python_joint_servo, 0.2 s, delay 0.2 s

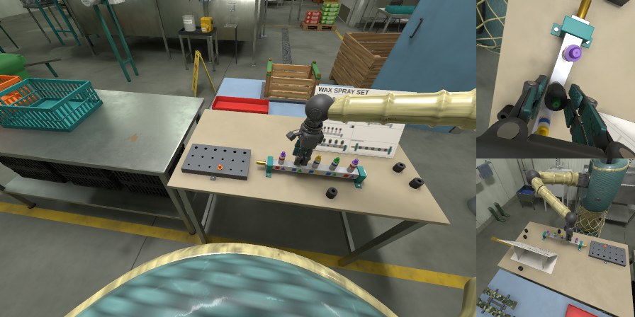R joints 112 45 60 115 99 71 152, 665 -168 71, 0 1 -100, 100 4 0, 43. Torso joints 642. Base. Camera 128 11 618, 66 10 -74, 15 -99 0
arm.servo_j([1.963, 0.786, 1.048, 2.015, 1.728, 1.237, 2.661])
arm.gripper.move(0.043)
torso.move(0.642)
base.move(0.000, 0.000, 0.000)

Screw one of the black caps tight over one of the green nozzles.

arm.servo_j([1.929, 0.798, 1.090, 2.011, 1.717, 1.268, 1.838])
